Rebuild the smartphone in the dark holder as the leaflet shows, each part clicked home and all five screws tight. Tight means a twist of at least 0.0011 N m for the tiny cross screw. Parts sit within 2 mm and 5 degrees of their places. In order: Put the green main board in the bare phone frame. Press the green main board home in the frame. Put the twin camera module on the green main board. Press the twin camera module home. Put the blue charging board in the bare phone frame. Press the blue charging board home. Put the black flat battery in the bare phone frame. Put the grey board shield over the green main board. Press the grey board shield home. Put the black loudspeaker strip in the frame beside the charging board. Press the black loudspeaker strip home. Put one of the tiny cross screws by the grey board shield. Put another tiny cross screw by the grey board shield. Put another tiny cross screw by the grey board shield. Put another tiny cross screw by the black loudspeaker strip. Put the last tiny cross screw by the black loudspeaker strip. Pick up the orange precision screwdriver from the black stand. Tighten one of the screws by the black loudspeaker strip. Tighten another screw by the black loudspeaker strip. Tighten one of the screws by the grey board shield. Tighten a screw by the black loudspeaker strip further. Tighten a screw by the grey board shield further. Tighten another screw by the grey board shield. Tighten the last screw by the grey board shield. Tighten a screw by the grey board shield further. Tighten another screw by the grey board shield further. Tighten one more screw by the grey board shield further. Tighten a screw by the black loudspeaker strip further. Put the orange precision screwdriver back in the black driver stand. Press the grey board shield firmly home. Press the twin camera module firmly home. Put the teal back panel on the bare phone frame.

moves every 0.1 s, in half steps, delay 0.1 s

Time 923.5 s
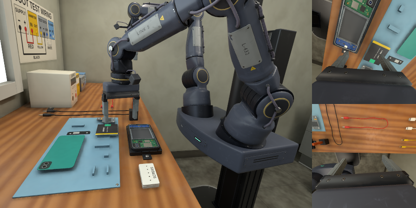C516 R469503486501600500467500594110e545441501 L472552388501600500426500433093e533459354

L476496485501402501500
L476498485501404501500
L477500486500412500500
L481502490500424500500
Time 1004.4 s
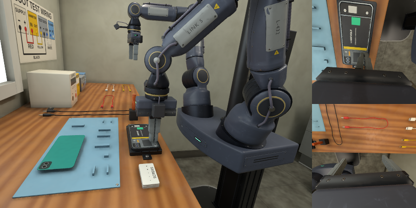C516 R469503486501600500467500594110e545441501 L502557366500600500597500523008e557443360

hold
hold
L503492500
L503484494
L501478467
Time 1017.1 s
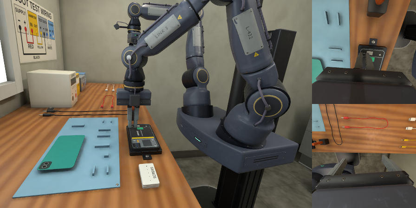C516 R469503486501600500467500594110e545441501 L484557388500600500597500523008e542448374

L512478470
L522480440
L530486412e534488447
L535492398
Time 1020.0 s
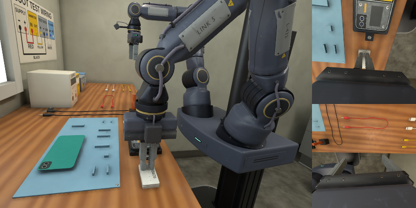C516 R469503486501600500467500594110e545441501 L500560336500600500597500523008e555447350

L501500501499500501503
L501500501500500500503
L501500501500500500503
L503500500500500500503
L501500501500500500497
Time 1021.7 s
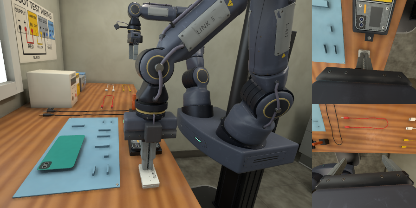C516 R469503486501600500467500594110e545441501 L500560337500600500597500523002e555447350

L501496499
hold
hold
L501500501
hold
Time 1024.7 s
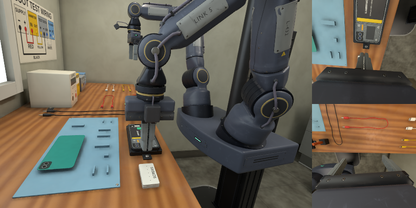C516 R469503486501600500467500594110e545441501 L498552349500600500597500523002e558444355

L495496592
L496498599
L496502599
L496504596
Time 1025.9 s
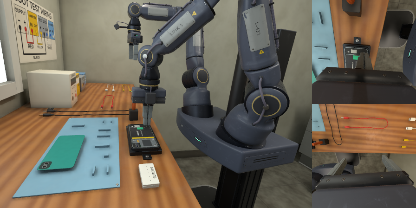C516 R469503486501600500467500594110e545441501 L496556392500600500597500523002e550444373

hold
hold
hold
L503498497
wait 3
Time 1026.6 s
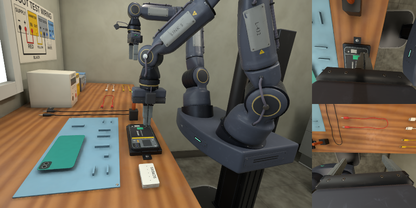C516 R469503486501600500467500594110e545441501 L496556392500600500597500523002e551444373

L501504499
L501508499
hold
hold
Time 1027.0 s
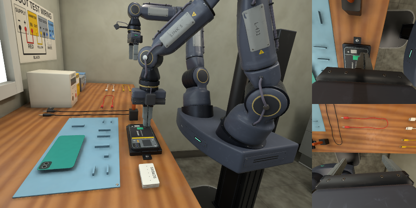C516 R469503486501600500467500594110e545441501 L496557391500600500597500523002e550444373

hold
L501500501
hold
hold
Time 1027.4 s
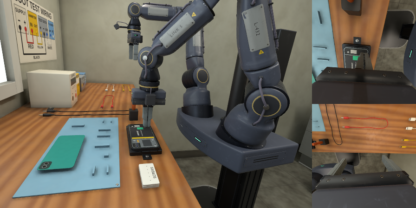C516 R469503486501600500467500594110e545441501 L496557392500600500597500523002e550444374

hold
hold
L501500499
L501502499
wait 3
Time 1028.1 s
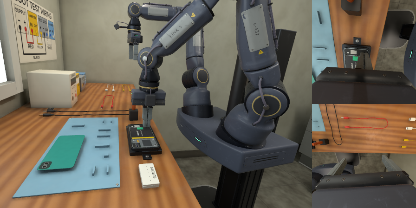C516 R469503486501600500467500594110e545441501 L496557392500600500597500523002e549444374

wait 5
L503500497500500500506
hold
hold
L503500500
hold
hold
L503488500e506498491
L501472501500500500522
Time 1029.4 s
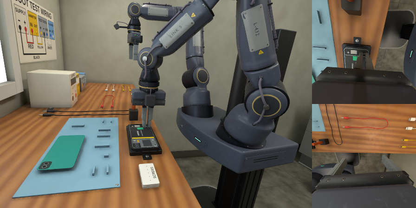C516 R469503486501600500467500594110e545441501 L496557391500600500597500523006e550444373

L497448506500502500500
L493430516500504500500
L482420536500508500500
L471420556500510500500
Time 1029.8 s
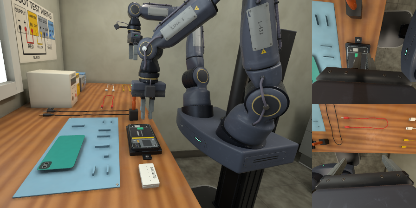C516 R469503486501600500467500594110e545441501 L495546394500600500598500521028e555442372

L460430576500512500500
L458444584500510500500
L459464580500508500500
L463478573500508500500
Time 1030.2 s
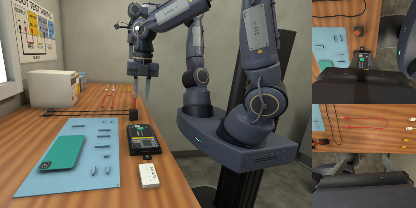C516 R469503486501600500467500594110e545441501 L486533409500600500599500514028e551444380

L471492556501506501500
L482500539501504501500
L492502517
hold
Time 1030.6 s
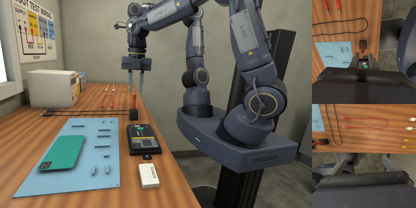C516 R469503486501600500467500594110e545441501 L481532420500600500599500510028e546446385

hold
hold
L500512497
L499530499
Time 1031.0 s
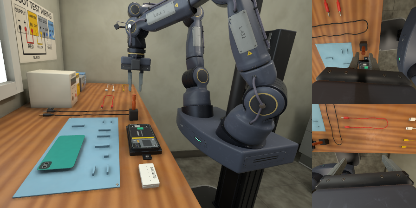C516 R469503486501600500467500594110e545441501 L481532420500600500599500510028e546447385

L500564497
L501586499
L503580497
L503552500
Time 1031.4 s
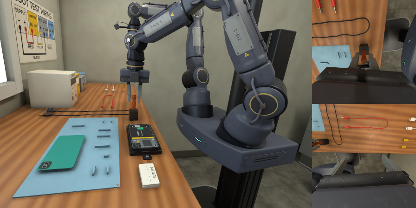C516 R469503486501600500467500594110e545441501 L480548420500600500599500510028e540450388

L503522500
hold
L501500499
L501498499500500500472
hold
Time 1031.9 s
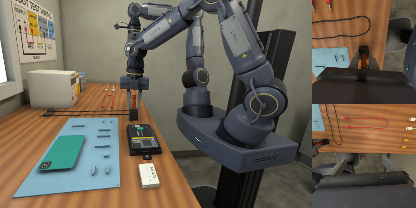C516 R469503486501600500467500594110e545441501 L480551420500600500599500510028e539451388

hold
hold
hold
hold
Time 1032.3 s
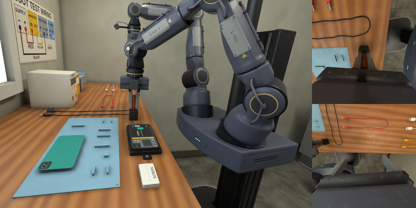C516 R469503486501600500467500594110e545441501 L480551420500600500599500510014e539451388

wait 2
L503484500
L503468500
L501444499
L506434494500498500500
L517442477500482500500
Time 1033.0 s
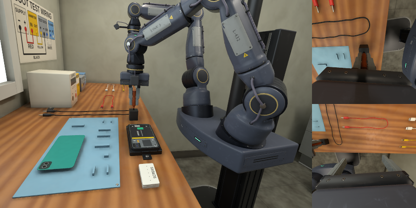C516 R469503486501600500467500594110e545441501 L480543420500600500599500510014e543448387

L528466457500460500500
L537484436500436500500e545474468
L544494426500420500500
L548504421500412500500
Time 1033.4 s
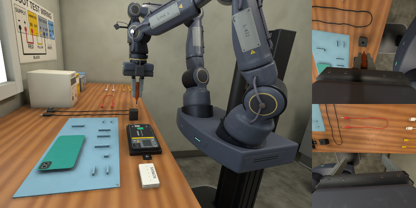C516 R469503486501600500467500594110e545441501 L486536410500600500591500542014e552443381

L547514426500412500500
L540526433500418500500
L530532449499432499500e517494514
L521532467499448499500e508498532
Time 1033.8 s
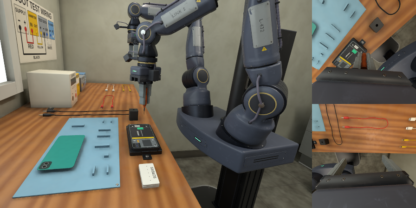C516 R469503486501600500467500594110e545441501 L494540396500600501551500586014e559440379

L512528484500466500500e499502538
L506516494499484501500
L503506497
hold
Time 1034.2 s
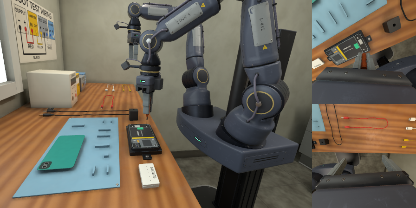C516 R469503486501600500467500594110e545441501 L496545393500600500532500595014e559441384

hold
L501502499
L500504500e496502510
Le496502510
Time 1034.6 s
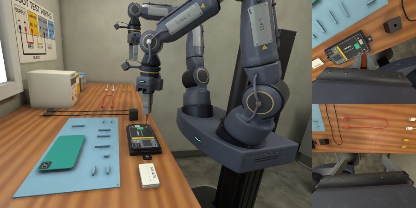C516 R469503486501600500467500594110e545441501 L495546392500600500532500595014e558441385

hold
hold
L503500500500524500500e500502508
L503500500500550500500
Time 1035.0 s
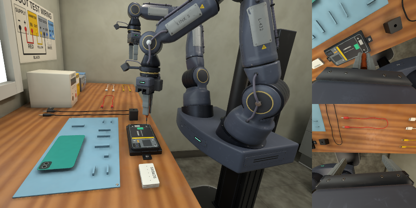C516 R469503486501600500467500594110e545441501 L495546393500600500537500593014e558441386

L503500500500564500500
L503500497500564500500
L503500497501562499500
L501498499500562500500
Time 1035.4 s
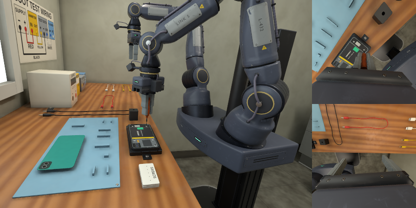C516 R469503486501600500467500594110e545441501 L496546393500600500574500567014e558441382

L503498500501562501500
L503500500501562501500
L501500499500562500500
L501500499500562500500
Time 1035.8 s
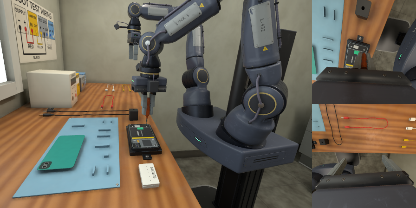C516 R469503486501600500467500594110e545441501 L496546393500600500595500530014e557441378

L503500500500564500500
L503500500500564500500
L503500500500564500500
L501500499500562500500
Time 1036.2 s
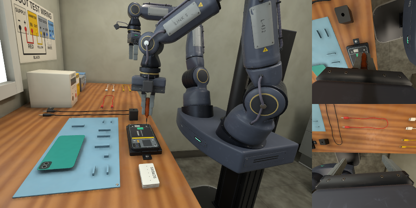C516 R469503486501600500467500594110e545441501 L495546393500600500599500485014e556441374

L501500499500562500500
L501500499500558500500
L503500500500536500500
L503500500500514500500
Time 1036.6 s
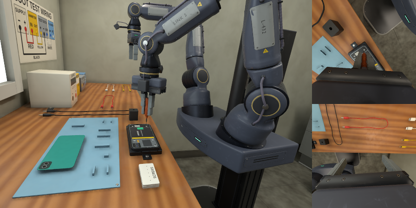C516 R469503486501600500467500594110e545441501 L495546393500600500586500449014e555442371

hold
hold
L504500499500548500500
L504500499500598500500
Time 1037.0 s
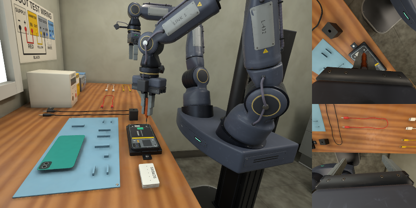C516 R469503486501600500467500594110e545441501 L496546393500600500580500440014e555442370

L504500499500626500500
L501500499500626500500
L501500499500628500500
L501500499500618500500
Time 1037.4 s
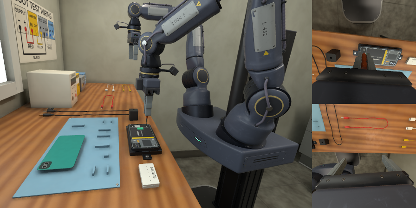C516 R469503486501600500467500594110e545441501 L496546393500600500503500400014e554444364

L503500500500578500500
hold
hold
L503500500500500500500
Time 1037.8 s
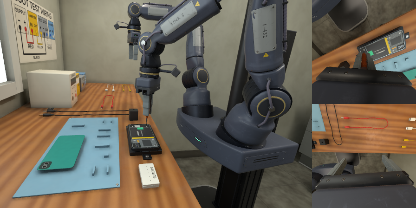C516 R469503486501600500467500594110e545441501 L496546393500600500469500405014e553444361

hold
L501500499500508500500
L501500499500550500500
L501500499500594500500
L501500499500618500500
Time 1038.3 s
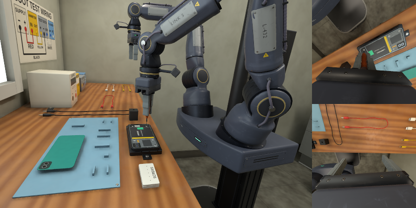C516 R469503486501600500467500594110e545441501 L496546393500600500448500415014e552445359

L501500499500624500500
L501500499500626500500
L501500499500620500500
L503500500500578500500
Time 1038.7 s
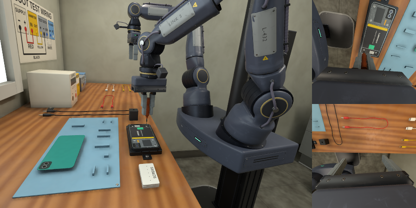C516 R469503486501600500467500594110e545441501 L496546392500600500401500485014e550448353

L503500500500530500500
hold
hold
L503500500501548501500
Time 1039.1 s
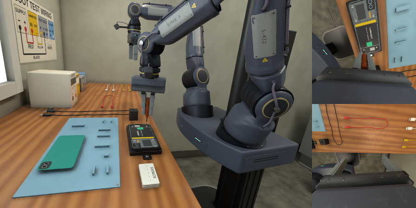C516 R469503486501600500467500594110e545441501 L496546392500600500400500509014e550448353

L501500499501598501500
L501500499500622500500
L501500499500626500500
L501500499500628500500
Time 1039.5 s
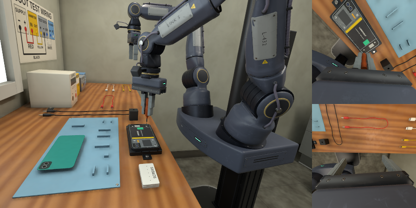C516 R469503486501600500467500594110e545441501 L496546392500600500426500568014e548451347

L503500500500626500500
L503500500499626501500
L503500500500618500500
L501500499500574500500
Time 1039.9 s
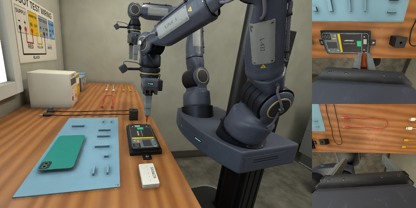C516 R469503486501600500467500594110e545441501 L496546393500600500507500600014e546455342

L501500499500530500500
hold
L503500500500500500500
hold
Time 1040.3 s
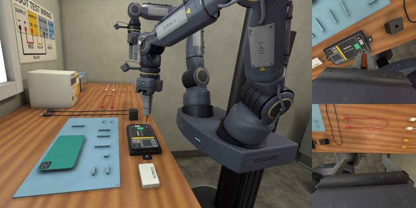C516 R469503486501600500467500594110e545441501 L496546392500600500530500596014e545456341

L501496501
L501494501500492500500
L501494501501450501500
L501496499501404501500
L501498499500382500500
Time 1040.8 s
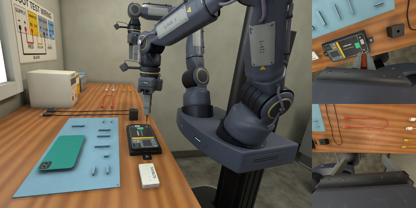C516 R469503486501600500467500594110e545441501 L495546393500600500497500600014e547454343

L501498499500374500500
L503498500500376500500
L503498500500374500500
L503500500500376500500
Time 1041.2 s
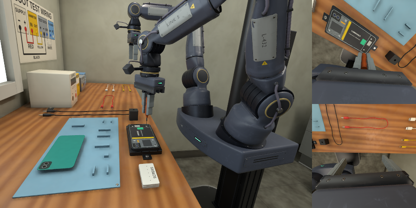C516 R469503486501600500467500594110e545441501 L496546392500600500420500560014e549450349

L501498499500374500500
L503498497500372500500
L503498500500374500500
L503498500500374500500
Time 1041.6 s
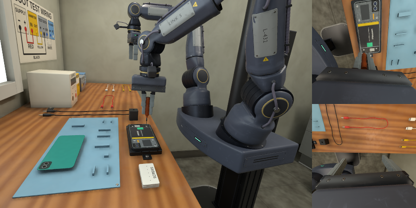C516 R469503486501600500467500594110e545441501 L496546392500600500403500476014e552447355

L503498500500374500500
L503500500500374500500
L503500500500374500500
L503498500500376500500
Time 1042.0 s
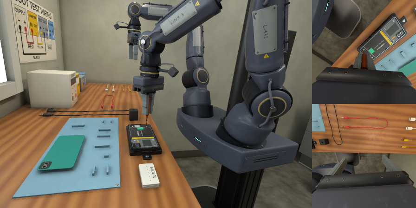C516 R469503486501600500467500594110e545441501 L496546392500600500458500409014e553445360

L503498500500374500500
L501498501500374500500
L501500501500376500500
L503500500500374500500
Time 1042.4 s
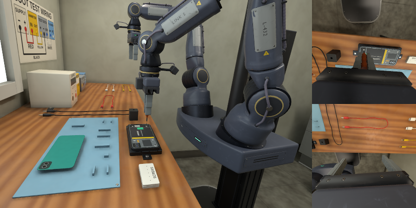C516 R469503486501600500467500594110e545441501 L496546393500600500543500410014e555443366

L503498500500372500500
L501498499501372501500
L501498499500374503500
L501500499500376500500
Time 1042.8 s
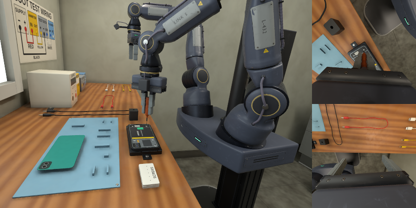C516 R469503486501600500467500594110e545441501 L496546393500600500598500479014e557441373

L503498500500376500500
L501498499500372500500
L501500499500374500500
L501500499500374500500
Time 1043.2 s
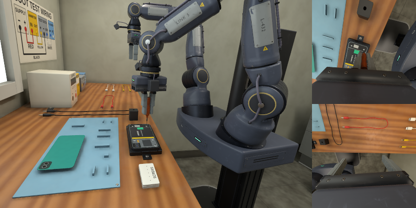C516 R469503486501600500467500594110e545441501 L496546393500600500578500563014e558441381

L503500500500382500500e505504564
L503500500500424500500
hold
hold
